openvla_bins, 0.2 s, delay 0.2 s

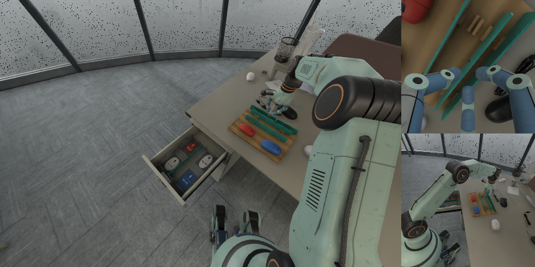R 381 -114 718, -2 55 83, 62 -64 44, 23, tips 0 -19 146, 17 10 146, -17 10 147. Base. Head 9 57. Camera 845, 0 -55 -84

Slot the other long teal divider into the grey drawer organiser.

130 128 129 128 129 128 40 128 128 128 128 128 128 128 128 128 128 128 128 128 128
